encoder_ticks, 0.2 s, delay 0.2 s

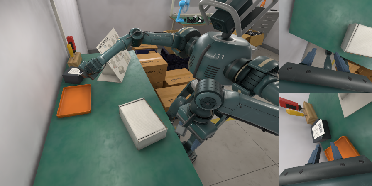R joints 98 25 -124 50 -116 79 -10, 668 -422 125, 25 -74 -63, -57 41 -71, 34. L joints 107 54 -93 104 -77 98 -131, 442 256 201, -1 0 -100, -1 -100 0, 60. Torso joints 332. Base. Camera 721 394 632, -38 -65 -66, -88 48 3
3164,2332,642,2616,723,2949,1934,34,3268,2668,984,3228,1170,3167,560,60,332,0,0,2048

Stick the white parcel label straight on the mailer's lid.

3159,2446,618,2693,679,2886,1951,34,3268,2667,984,3227,1170,3168,561,60,332,0,0,2048
